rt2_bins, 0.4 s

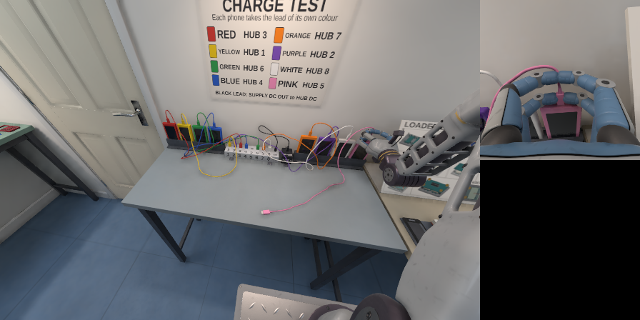R 949 -268 1030, 100 -5 -3, -5 -100 -4, 0, tips 19 -7 129, 18 3 130, -18 11 129, -18 -11 129. Base. Head 9 42. Camera 282 203 1415, 73 11 -67, 15 -99 0

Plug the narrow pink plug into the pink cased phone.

0 125 128 130 128 128 128 180 128 99 136 128 167 140 128 159 139 128 96 138 128 128 128 128 128
